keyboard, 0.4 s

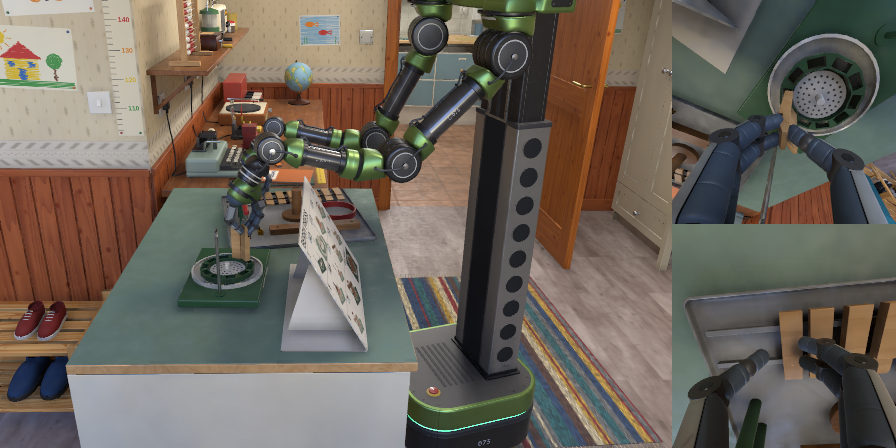R -270 740 2010, -1 100 0, 97 1 23, 32, tips 0 -25 145, 12 24 146, -12 24 147. L -232 651 1479, -7 98 21, -82 6 -57, 3, tips 0 10 144, 12 -9 146, -12 -10 146. Base. Camera 790, 1 39 92, 100 -2 0

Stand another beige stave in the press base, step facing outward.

R> d5 f7 w1 L> d1 f2 s1 i1 q1 l1 x3
